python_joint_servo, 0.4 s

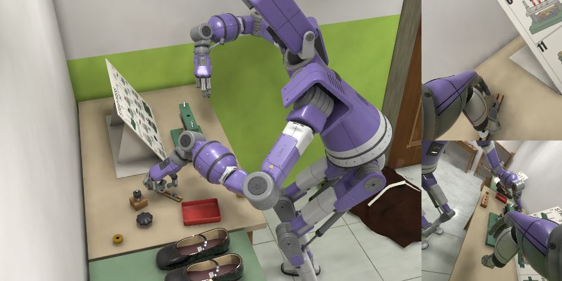R joints 102 72 -66 113 116 -75 -53, 420 -221 142, 0 0 -100, 0 100 0, 49, tips 15 15 124, 24 79 126, 7 79 126, -10 40 66. L joints 73 47 -51 109 25 -81 64, 566 221 15, 5 1 -100, -96 -26 -5, 22, tips 17 -21 106, 17 -73 108, 6 -43 74, -10 -41 66. Torso joints 367. Base. Camera 335 1490 1155, 4 -80 -59, -100 -2 -3
right.servo_j([1.777, 1.261, -1.150, 1.966, 2.023, -1.301, -0.931])
right.gripper.move(0.049)
right.move_thumb(0.015, 0.015, 0.124)
right.move_index(0.024, 0.079, 0.126)
right.move_middle(0.007, 0.079, 0.126)
right.move_ring(-0.010, 0.040, 0.066)
left.servo_j([1.271, 0.819, -0.889, 1.909, 0.440, -1.421, 1.112])
left.gripper.move(0.022)
left.move_thumb(0.017, -0.021, 0.106)
left.move_index(0.017, -0.073, 0.108)
left.move_middle(0.006, -0.043, 0.074)
left.move_ring(-0.010, -0.041, 0.066)
torso.move(0.367)
base.move(0.000, 0.000, 0.000)

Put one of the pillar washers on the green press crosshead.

right.move_middle(0.007, 0.080, 0.126)
right.move_ring(-0.010, 0.040, 0.065)
left.servo_j([1.251, 0.814, -0.895, 1.894, 0.419, -1.396, 1.118])
left.gripper.move(0.013)
left.move_thumb(0.018, -0.026, 0.107)
left.move_index(0.018, -0.064, 0.108)
left.move_ring(-0.010, -0.041, 0.067)
